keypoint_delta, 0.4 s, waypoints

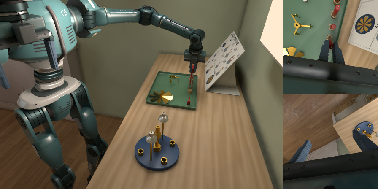R -265 194 415, 0 100 0, 56 0 83, 110. L 287 468 1006, 7 97 23, 96 0 -27, 11. Base. Camera 598, -1 53 85, 100 1 0

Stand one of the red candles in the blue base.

R500500500 L497403494490499502512499497 B500500500
